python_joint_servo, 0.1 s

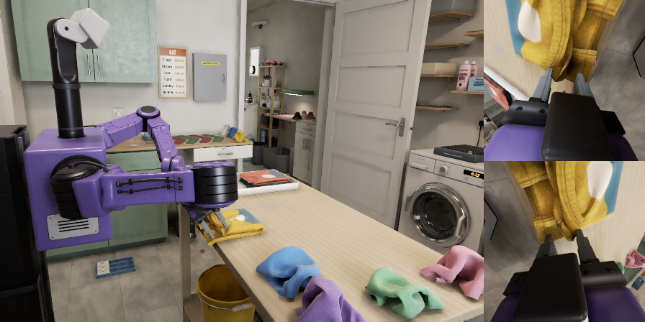R joints 100 35 72 128 -96 -94 38, 447 -64 880, 52 0 -85, 85 0 52, 45. L joints 110 35 62 130 -96 -85 36, 447 83 880, 52 0 -86, -86 0 -52, 46. Torso joints 698. Base. Camera 109 -996 1357, 40 88 -24, 91 -40 2
right.servo_j([1.737, 0.603, 1.248, 2.234, -1.669, -1.638, 0.666])
right.gripper.move(0.045)
left.servo_j([1.911, 0.617, 1.086, 2.268, -1.683, -1.477, 0.637])
left.gripper.move(0.046)
torso.move(0.698)
base.move(0.000, 0.000, 0.000)

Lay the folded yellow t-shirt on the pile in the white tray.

right.servo_j([1.738, 0.591, 1.312, 2.112, -1.434, -1.614, 0.492])
right.gripper.move(0.058)
left.servo_j([1.912, 0.617, 1.142, 2.152, -1.434, -1.440, 0.430])
left.gripper.move(0.059)
